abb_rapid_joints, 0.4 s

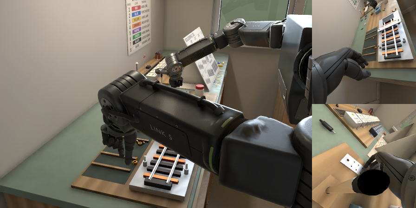R joints 83 55 -114 70 58 -71 114, 545 -507 9, 0 0 -100, 11 -99 0, 15, tips 14 20 91, 14 58 91, 6 36 55, -8 34 50, -17 34 45. L joints 84 82 -85 113 106 -56 -29, 453 301 173, 0 1 -100, -58 82 1, 16, tips 13 -25 105, 20 -53 105, 5 -53 105, -9 -34 55, -18 -33 50. Torso joints 750. Base. Camera 248 750 514, 27 -87 -41, -96 -30 0
T_ROB_R: MoveAbsJ [83.3,55.2,-114.1,70.1,58.2,-71.4,114.0], vmax, fine, tool0;
T_ROB_R: g_MoveTo 14.7;
T_ROB_R: Set_thumb [14.0,19.7,90.7];
T_ROB_R: Set_index [14.2,57.8,91.5];
T_ROB_R: Set_middle [5.6,36.3,55.2];
T_ROB_R: Set_ring [-7.8,33.6,50.1];
T_ROB_R: Set_little [-17.3,33.6,45.1];
T_ROB_L: MoveAbsJ [83.8,82.2,-85.1,113.0,105.7,-56.2,-29.4], vmax, fine, tool0;
T_ROB_L: g_MoveTo 15.6;
T_ROB_L: Set_thumb [12.5,-25.1,104.7];
T_ROB_L: Set_index [19.6,-53.2,105.2];
T_ROB_L: Set_middle [5.1,-53.4,105.3];
T_ROB_L: Set_ring [-8.5,-34.3,55.3];
T_ROB_L: Set_little [-17.5,-33.2,50.1];
Set_torso [750.4];
Set_base [0.0,0.0,0.0];

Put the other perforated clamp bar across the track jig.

T_ROB_R: MoveAbsJ [91.9,59.1,-114.4,76.6,59.5,-78.1,111.0], vmax, fine, tool0;
T_ROB_R: g_MoveTo 0.0;
T_ROB_R: Set_thumb [13.9,24.6,88.9];
T_ROB_R: Set_index [15.1,52.0,89.4];
T_ROB_R: Set_middle [5.6,37.3,52.7];
T_ROB_R: Set_ring [-8.8,34.6,47.7];
T_ROB_R: Set_little [-17.4,34.6,43.7];
T_ROB_L: MoveAbsJ [83.8,82.2,-85.1,113.1,105.7,-56.1,-29.4], vmax, fine, tool0;
T_ROB_L: Set_thumb [12.6,-25.1,104.7];
T_ROB_L: Set_index [19.7,-52.7,105.5];
T_ROB_L: Set_middle [5.1,-53.9,105.7];
T_ROB_L: Set_ring [-8.6,-34.4,54.5];
T_ROB_L: Set_little [-17.6,-33.2,49.9];
Set_base [0.0,0.1,0.0];
